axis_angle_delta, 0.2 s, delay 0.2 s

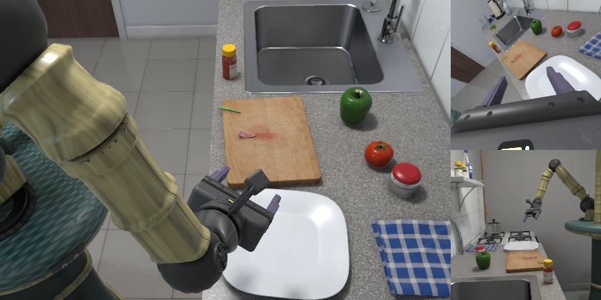R 359 291 200, -32 83 -46, 94 23 -24, 82. Camera 649 -54 760, -48 50 -72, 74 67 -3

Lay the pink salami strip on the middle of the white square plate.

position: -4.3 3.9 -1.3; rotation: -0.85 -0.25 -0.46 17.2; gripper: 6.9
